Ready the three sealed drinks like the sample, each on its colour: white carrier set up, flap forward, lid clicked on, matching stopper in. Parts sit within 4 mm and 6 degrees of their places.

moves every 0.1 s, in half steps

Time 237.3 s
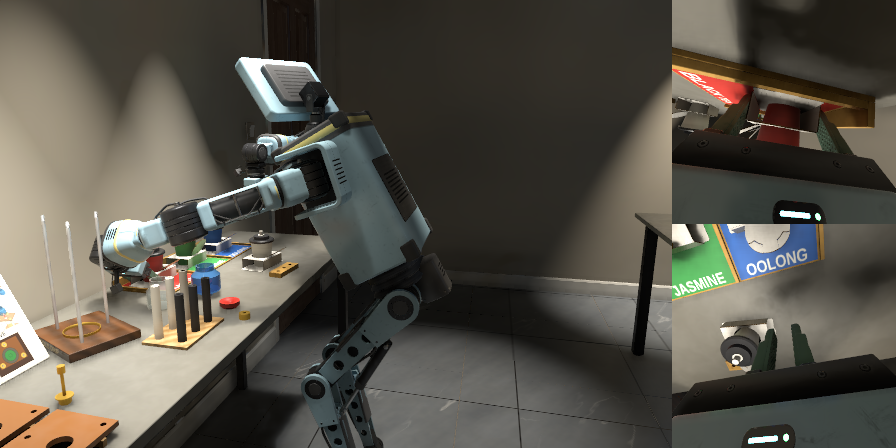C512 R427594725500600500529500596022e472536788 L352631641521564573404500528084e405570567

L503500500
L500500500500502500500
hold
hold
hold
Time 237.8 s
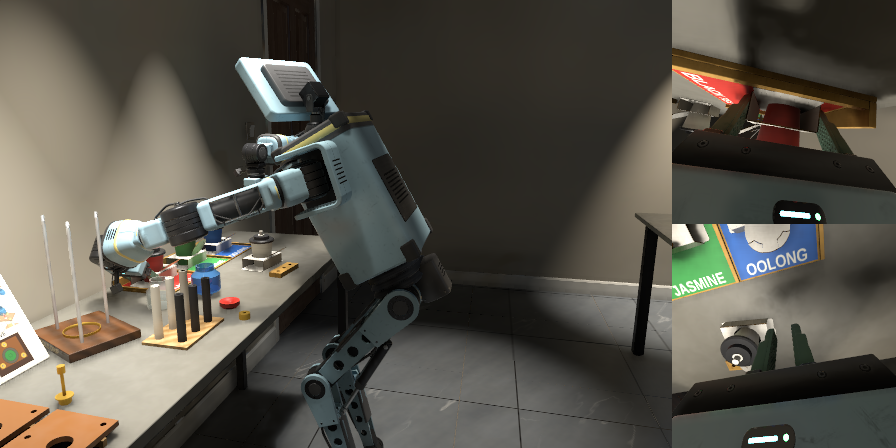C512 R427594725500600500528500596022e472536788 L352631641522564573404500528084e405570567

L501500501500500500514
L501498501
L503498500
hold
L500496494
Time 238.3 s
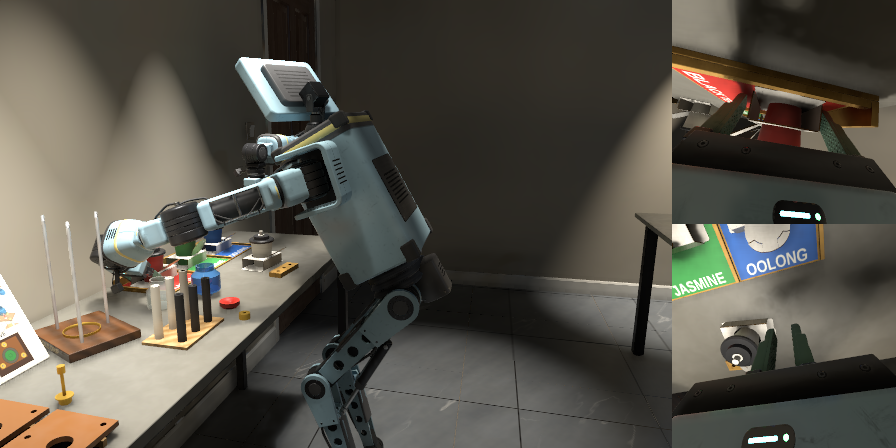C512 R427594725500600500528500596022e472536788 L352631641522565573404500528098e405570567

L496482478
L491464459500502500500
L490448451499508504500
L497440455496518510500
L510430468488534519500e499448486
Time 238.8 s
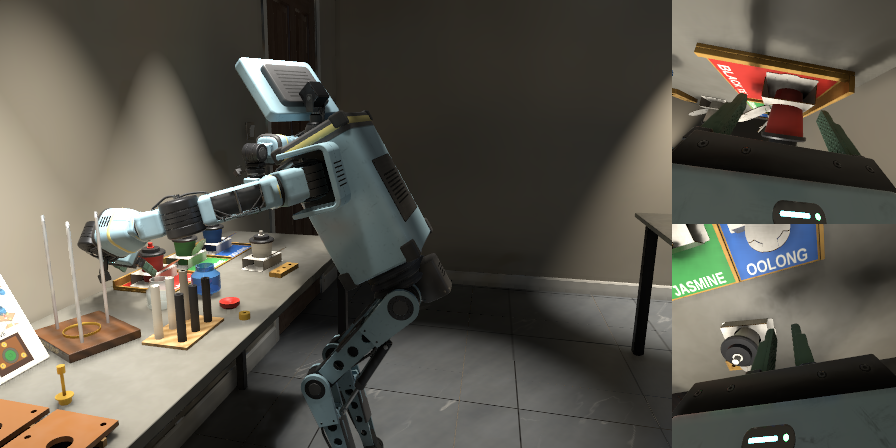C512 R427594725500600500528499596022e472536788 L351619630525567570407496537098e406564562

L522424482483548528500e491440495
L529424486482556532500e494440495
L536434481482556532500
L543442479483556531500
L551454476483556531500
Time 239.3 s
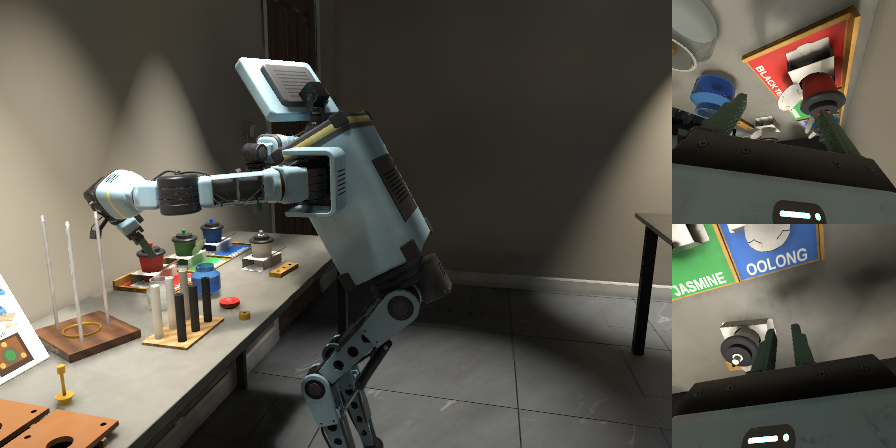C512 R427594725500600500528500596022e472536788 L360600625531585542441482579098e406550558

L561468474483554531500
L568476472482554532500
L572486470480554531500e529470459
L576490469482556529500
L579492469483556531500
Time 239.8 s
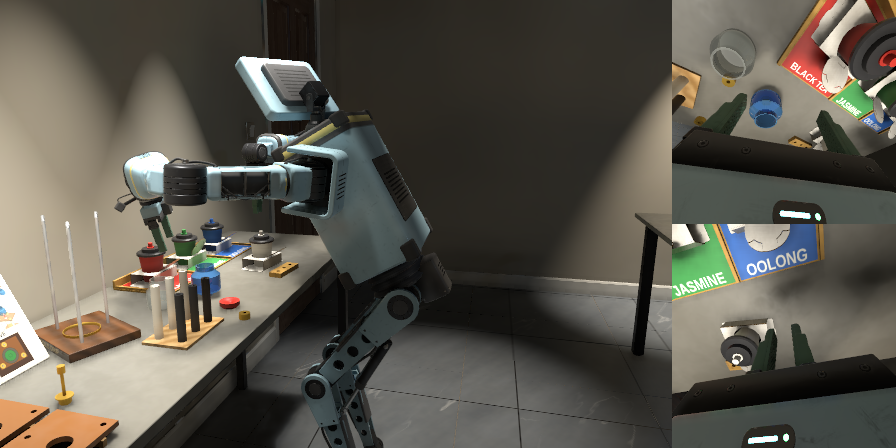C512 R427594725500600500529500596022e472536788 L379595617517598514494487599098e414542547

L576494469483554531500
L569492473484548526500
L557494478487540521500
L532498488492524512500
L511500497
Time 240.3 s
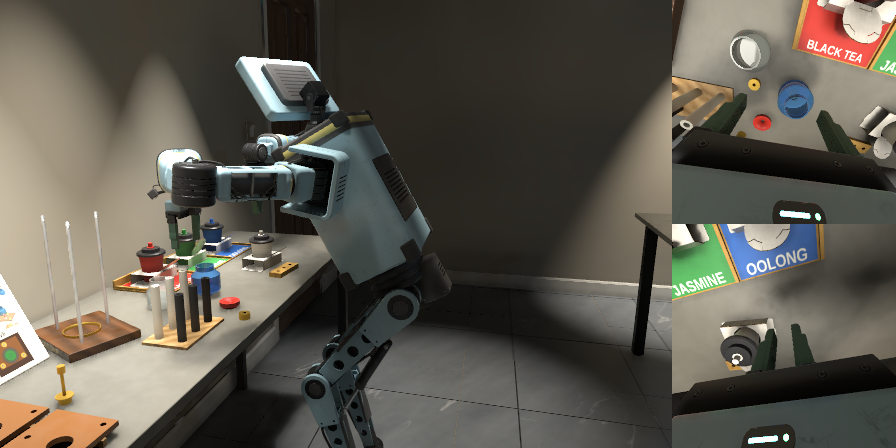C512 R427594725500600500529500596022e472536788 L393594611500600500529500596098e421541539

hold
hold
R500500500500500500540 L500500500500500500500
R500500500500500500540
R500500500500500500540
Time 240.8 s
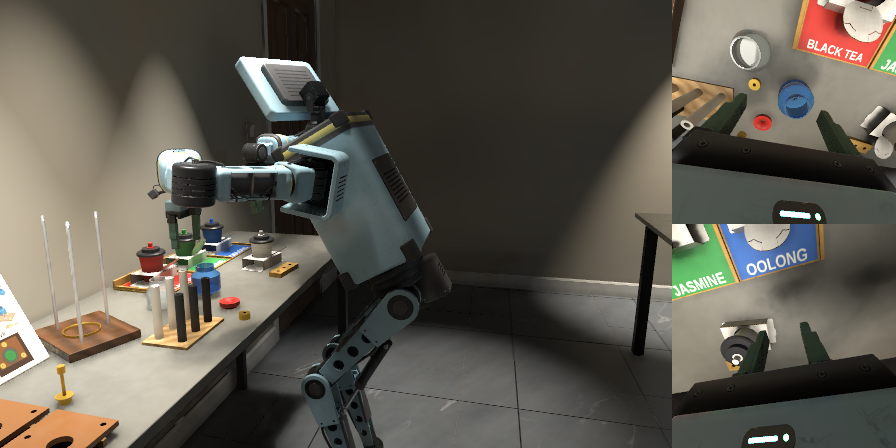C512 R427594725500600500529500596052e472536788 L393594611500600500529500596098e421541539

R500500500500500500540
R500500500500500500540
R500500500500500500527
hold
hold
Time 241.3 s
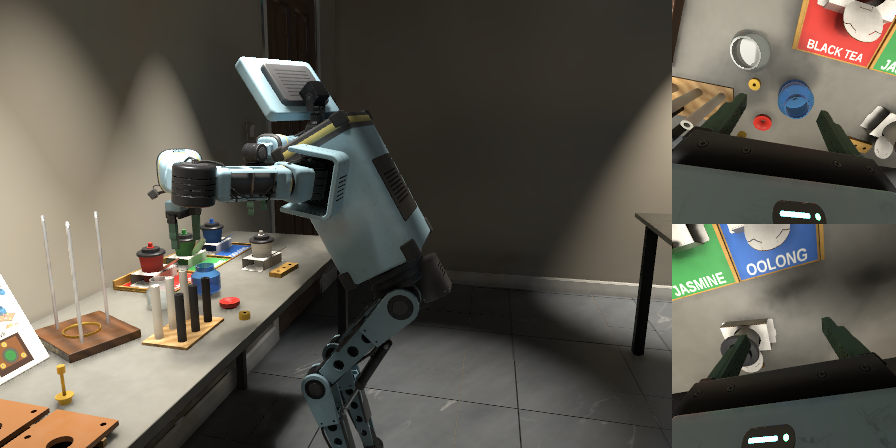C512 R427594725500600500529500596100e472536788 L393594611500600500529500596098e421541539

hold
hold
hold
hold
hold
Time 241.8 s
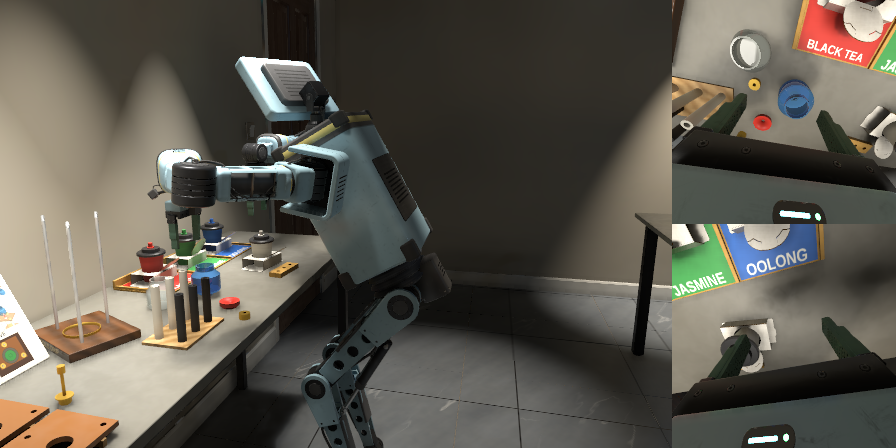C512 R427594725500600500529500596100e472536788 L393594611500600500529500596098e421541539

hold
hold
hold
hold
hold
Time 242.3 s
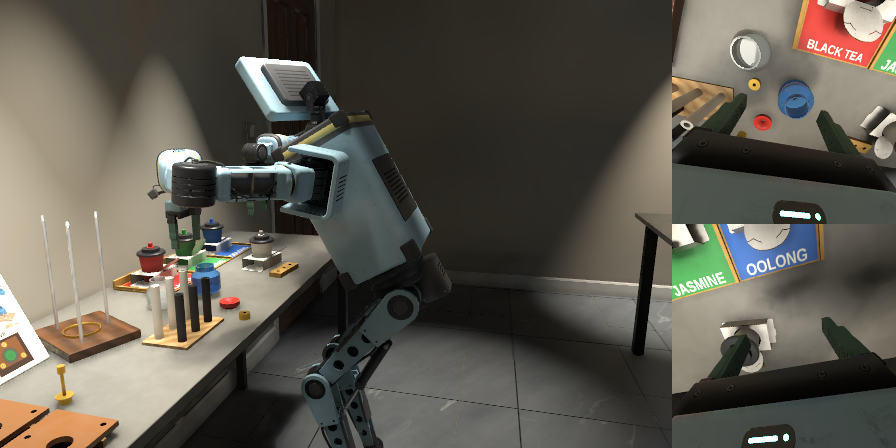C512 R427594725500600500529500596100e472536788 L393594611500600500529500596098e421541539

done
